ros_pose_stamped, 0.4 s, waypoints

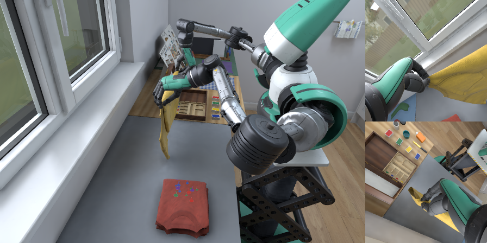R 479 -274 321, 56 -1 -83, -83 0 -56, 0, tips 14 36 124, 21 48 125, 8 50 126, -12 47 122, -28 49 109. L 487 100 360, 34 0 -94, -94 3 -34, 0, tips 15 -44 121, 16 -58 126, 5 -57 126, -12 -50 122, -28 -52 109. Base. Camera 356 834 783, 7 -83 -56, -99 -11 4
right_pose: {position: {x: 0.4794, y: -0.2738, z: 0.3211}, orientation: {x: -0.674, y: 0.678, z: -0.213, w: 0.203}}
right_gripper: {position: 0.0000}
right_thumb: {thumb_x: 0.0143, thumb_y: 0.0357, thumb_z: 0.1238}
right_index: {index_x: 0.0212, index_y: 0.0481, index_z: 0.1248}
right_middle: {middle_x: 0.0084, middle_y: 0.0502, middle_z: 0.1260}
right_ring: {ring_x: -0.0124, ring_y: 0.0468, ring_z: 0.1220}
right_little: {little_x: -0.0278, little_y: 0.0487, little_z: 0.1089}
left_pose: {position: {x: 0.4872, y: 0.0999, z: 0.3599}, orientation: {x: -0.687, y: 0.706, z: -0.120, w: 0.123}}
left_gripper: {position: 0.0000}
left_thumb: {thumb_x: 0.0151, thumb_y: -0.0444, thumb_z: 0.1214}
left_index: {index_x: 0.0161, index_y: -0.0583, index_z: 0.1258}
left_middle: {middle_x: 0.0047, middle_y: -0.0570, middle_z: 0.1260}
left_ring: {ring_x: -0.0124, ring_y: -0.0500, ring_z: 0.1220}
left_little: {little_x: -0.0280, little_y: -0.0523, little_z: 0.1093}
base: {forward: 0.0000, left: 0.0000, turn_left: 0.000}

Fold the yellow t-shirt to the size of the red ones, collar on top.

right_pose: {position: {x: 0.4467, y: -0.2735, z: 0.3300}, orientation: {x: -0.676, y: 0.680, z: -0.206, w: 0.197}}
right_thumb: {thumb_x: 0.0195, thumb_y: 0.0687, thumb_z: 0.1075}
right_index: {index_x: 0.0189, index_y: 0.0299, index_z: 0.1152}
right_middle: {middle_x: 0.0052, middle_y: 0.0392, middle_z: 0.1195}
right_ring: {ring_x: -0.0123, ring_y: 0.0473, ring_z: 0.1218}
right_little: {little_x: -0.0277, little_y: 0.0487, little_z: 0.1089}
left_pose: {position: {x: 0.4528, y: 0.1005, z: 0.3713}, orientation: {x: -0.692, y: 0.706, z: -0.103, w: 0.109}}
left_thumb: {thumb_x: 0.0192, thumb_y: -0.0696, thumb_z: 0.1080}
left_index: {index_x: 0.0200, index_y: -0.0366, index_z: 0.1168}
left_middle: {middle_x: 0.0042, middle_y: -0.0462, middle_z: 0.1209}
left_ring: {ring_x: -0.0125, ring_y: -0.0509, ring_z: 0.1220}
left_little: {little_x: -0.0279, little_y: -0.0532, little_z: 0.1093}
base: {forward: -0.0002, left: 0.0000, turn_left: 0.000}
